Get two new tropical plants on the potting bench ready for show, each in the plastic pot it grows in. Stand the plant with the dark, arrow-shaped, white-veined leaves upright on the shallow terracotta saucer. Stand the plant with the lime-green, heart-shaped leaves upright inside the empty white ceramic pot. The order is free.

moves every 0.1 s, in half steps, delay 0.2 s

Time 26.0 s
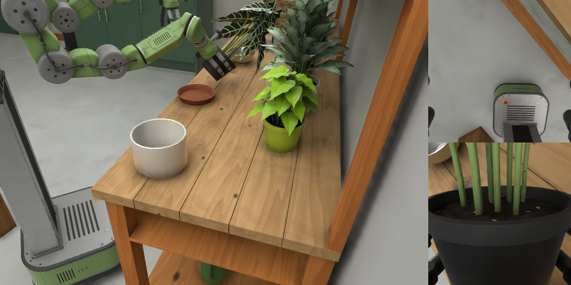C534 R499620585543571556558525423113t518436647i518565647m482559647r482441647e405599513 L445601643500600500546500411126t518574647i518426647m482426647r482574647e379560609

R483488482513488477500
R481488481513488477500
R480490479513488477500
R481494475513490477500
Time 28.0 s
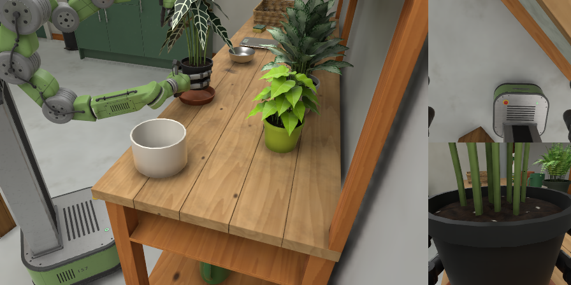C534 R478622555551503586586500449113t518435647i518564647m482559647r482441647e369625491 L446601643500600500546500411126t518574647i518426647m482426647r482574647e379560609

hold
hold
R497512499
R497528499
R496536499
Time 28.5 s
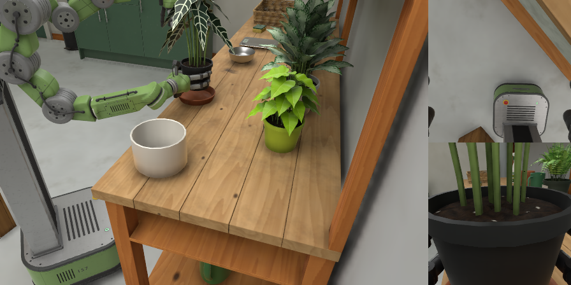C534 R478623555551504586586500449113t518435647i518564647m482559647r482441647e369625491 L445601643500600500546500411126t518574647i518426647m482426647r482574647e379560609

R496534499
R497530499
R497522499
R497514499
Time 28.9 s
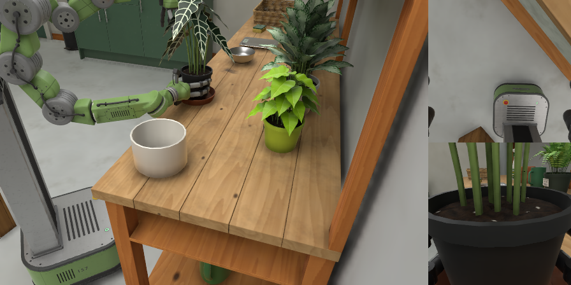C534 R477632555551504586586500449113t518435647i518564647m482559647r482441647e369626491 L446601643500600500546500411126t518574647i518426647m482426647r482574647e379560609

R496510499
hold
R497504499
hold
